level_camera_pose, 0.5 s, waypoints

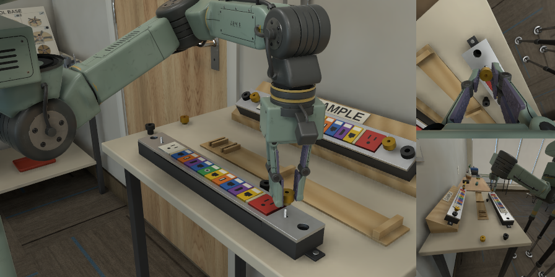R 117 350 592, 0 100 0, -100 0 -10, 22. Base. Camera 438, -1 40 92, 100 2 0
R529587398500600500400500490022 B500500500

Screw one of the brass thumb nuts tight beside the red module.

R529590398500600500400500491012
